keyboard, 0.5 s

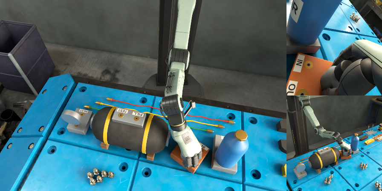R 166 924 381, 0 100 0, 49 0 -87, 47, tips 21 23 149, 27 89 150, 5 89 150, -16 81 145. Base. Camera 1790, -2 80 60, 100 3 0

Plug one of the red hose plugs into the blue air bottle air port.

> d7 f1 s1 q19 x15
